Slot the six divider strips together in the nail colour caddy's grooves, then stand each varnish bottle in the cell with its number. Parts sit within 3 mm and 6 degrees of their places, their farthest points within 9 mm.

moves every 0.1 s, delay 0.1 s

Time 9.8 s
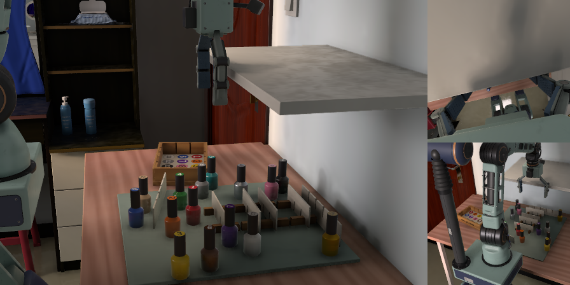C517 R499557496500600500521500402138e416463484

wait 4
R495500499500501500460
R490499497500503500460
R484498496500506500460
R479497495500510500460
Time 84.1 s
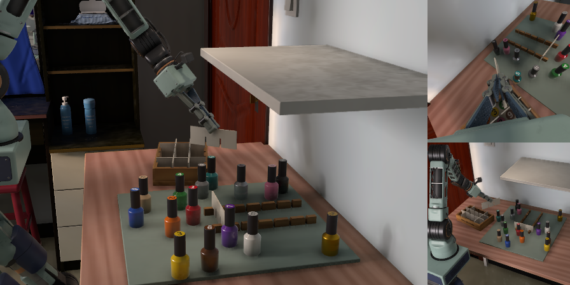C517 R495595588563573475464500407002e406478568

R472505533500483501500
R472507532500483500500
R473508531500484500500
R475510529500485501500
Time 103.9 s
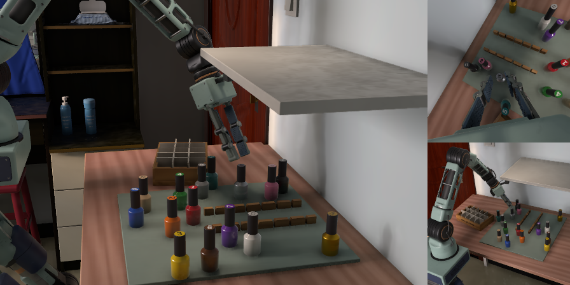C517 R514602554538588471441499419035e423485552

hold
R502507499
R503515498
R504519497
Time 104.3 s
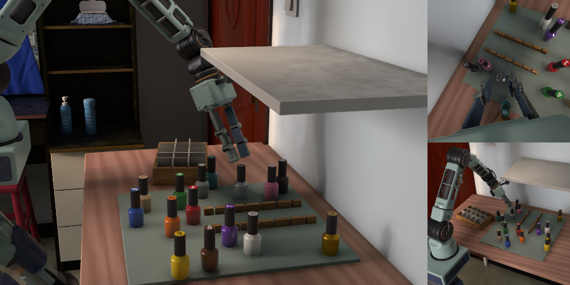C517 R515607553538588471441499419035e425487553

R504518498
R503514498
R501509499
R501504500
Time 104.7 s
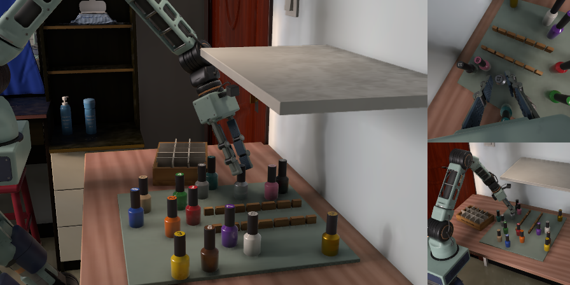C517 R516612553538588471441499419035e429490554

R500501500
hold
R500500500500500500480
R500500500
hold
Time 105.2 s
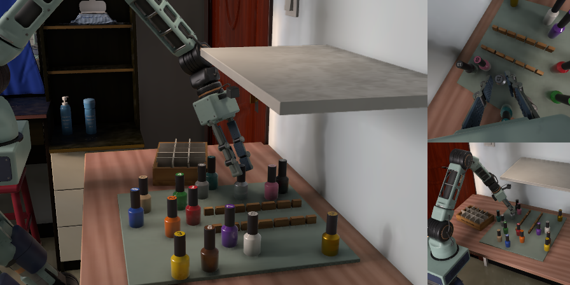C517 R516612553538588471441499419028e429490554

hold
hold
hold
R500500500500500500492
hold
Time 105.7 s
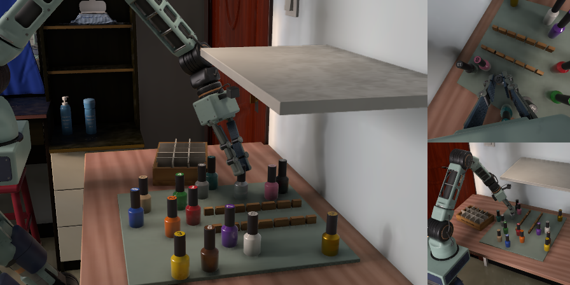C517 R516612553538588471441499419020e429490554

hold
hold
hold
R500493500
R500485500
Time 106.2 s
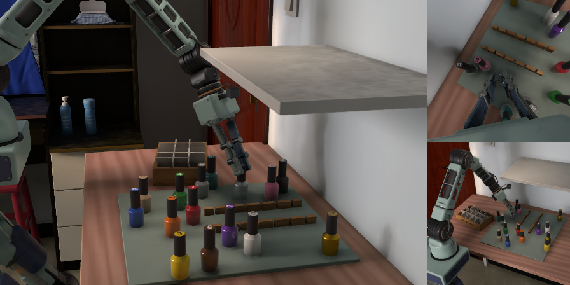C517 R516611553538588471441499419020e428490554

R499481502
R498481507
R493482520500499500500e491493501
R488482534
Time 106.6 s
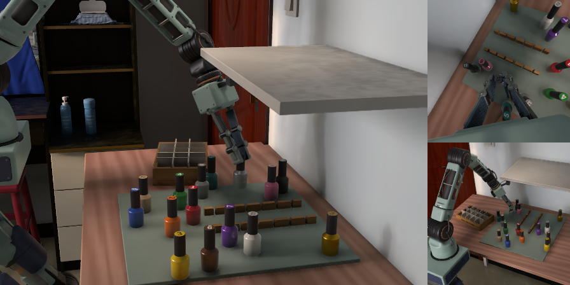C517 R515603557538588472441500419020e424486553

R483484540500498501500
R479486542500497501500
R473489537500497501500
R468490530501497500500
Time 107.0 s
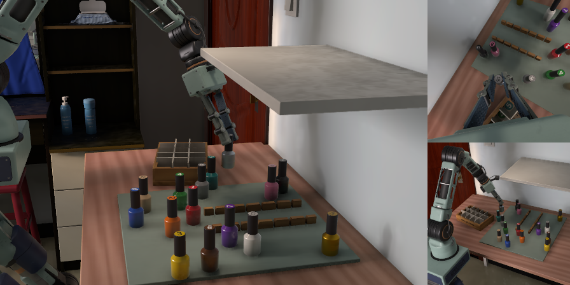C517 R506597574539588473444499417020e418482559

R461491522501496500500
R455492515500496501500
R451494510499497501500
R449496507500497500500
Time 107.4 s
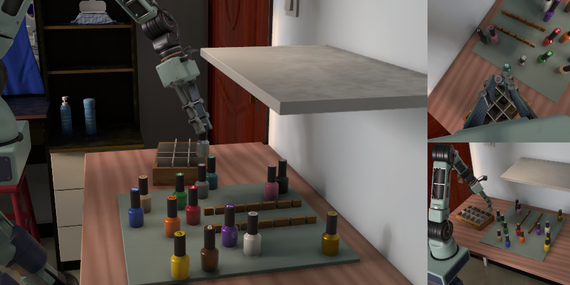C517 R487594581540588476449499414020e405475559

R450499505500498500500
R454502504500498500500
R468506502499499501500
R482507501
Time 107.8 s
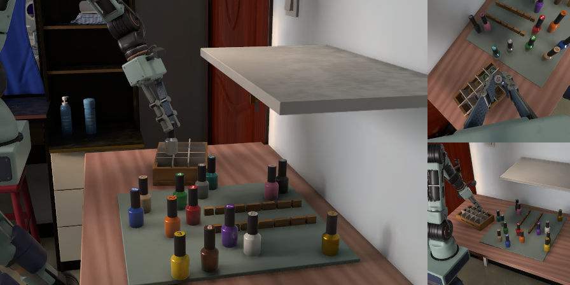C517 R468594583542588477452500412020e393471558

R494505501
hold
hold
R500500500
R500501500
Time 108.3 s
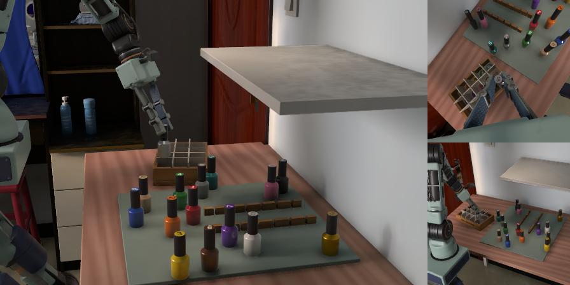C517 R467596584541588477452499412020e393471558

R500504500
R500508500500500499500
R500514500
R500520500
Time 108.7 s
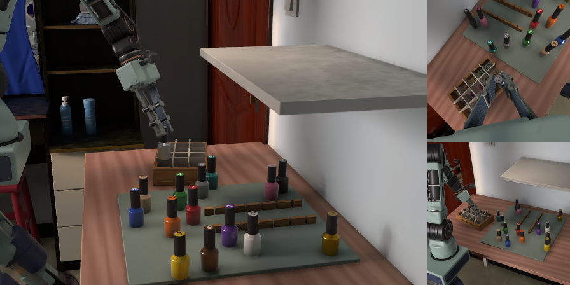C517 R467598584542588477452500412020e396472560

R500522500e518507506
R500521500
R500516500
R500512500
